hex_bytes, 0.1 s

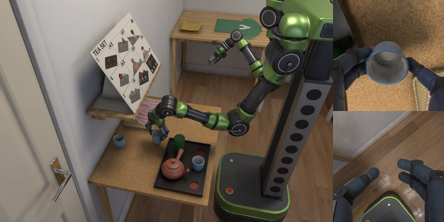R 296 920 1622, -33 87 37, 74 0 67, 28, tips 0 -23 146, 12 22 146, -12 22 147. L -54 1002 1019, 0 100 0, -84 0 54, 48, tips 0 32 145, 12 -32 146, -12 -33 146. Base. Camera 1070, 0 64 77, 100 0 0

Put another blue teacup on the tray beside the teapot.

800800800800800800C7280080080080080080080080080084C76070D7FC8027E3BCF800800800800800800800800800800800800
